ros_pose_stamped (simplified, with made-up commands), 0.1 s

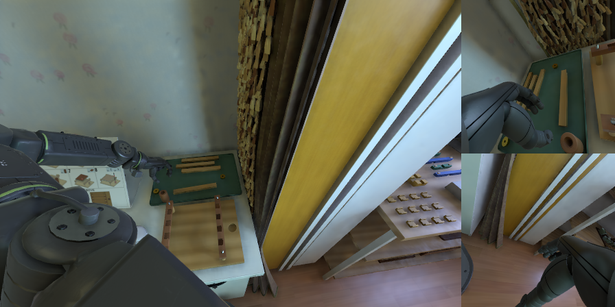R 222 -259 592, -9 -3 -100, 95 29 -10, 81, tips 13 -10 103, 18 89 104, 3 90 105, -11 90 102, -24 88 86. L 329 529 875, -5 -11 -99, -99 11 4, 35, tips 12 -16 104, 20 -63 105, 5 -63 105, -8 -34 55, -18 -33 50. Base. Head 35 45. Camera 117 49 1456, 58 41 -70, 58 -81 0
right_pose: {position: {x: 0.2223, y: -0.2594, z: 0.5925}, orientation: {x: -0.593, y: -0.804, z: 0.040, w: 0.028}}
right_gripper: {position: 0.0806}
right_thumb: {thumb_x: 0.0125, thumb_y: -0.0104, thumb_z: 0.1033}
right_index: {index_x: 0.0177, index_y: 0.0890, index_z: 0.1043}
right_middle: {middle_x: 0.0033, middle_y: 0.0896, middle_z: 0.1053}
right_ring: {ring_x: -0.0105, ring_y: 0.0899, ring_z: 0.1022}
right_little: {little_x: -0.0236, little_y: 0.0879, little_z: 0.0857}
left_pose: {position: {x: 0.3291, y: 0.5293, z: 0.8749}, orientation: {x: 0.668, y: -0.742, z: 0.024, w: 0.056}}
left_gripper: {position: 0.0346}
left_thumb: {thumb_x: 0.0121, thumb_y: -0.0157, thumb_z: 0.1039}
left_index: {index_x: 0.0199, index_y: -0.0627, index_z: 0.1052}
left_middle: {middle_x: 0.0053, middle_y: -0.0633, middle_z: 0.1051}
left_ring: {ring_x: -0.0079, ring_y: -0.0340, ring_z: 0.0554}
left_little: {little_x: -0.0175, little_y: -0.0326, little_z: 0.0500}
base: {forward: 0.0000, left: 0.0000, turn_left: 0.000}
head: {pan: 0.619, tilt: 0.779}

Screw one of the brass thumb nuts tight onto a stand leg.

right_pose: {position: {x: 0.2224, y: -0.2593, z: 0.5925}, orientation: {x: -0.593, y: -0.804, z: 0.040, w: 0.028}}
left_pose: {position: {x: 0.3729, y: 0.5792, z: 0.8715}, orientation: {x: 0.755, y: -0.655, z: 0.014, w: 0.027}}
left_gripper: {position: 0.0343}
left_thumb: {thumb_x: 0.0122, thumb_y: -0.0157, thumb_z: 0.1039}
left_index: {index_x: 0.0200, index_y: -0.0627, index_z: 0.1052}
left_ring: {ring_x: -0.0079, ring_y: -0.0339, ring_z: 0.0554}
left_little: {little_x: -0.0182, little_y: -0.0327, little_z: 0.0493}
base: {forward: 0.0000, left: -0.0001, turn_left: 0.000}
head: {pan: 0.617, tilt: 0.779}
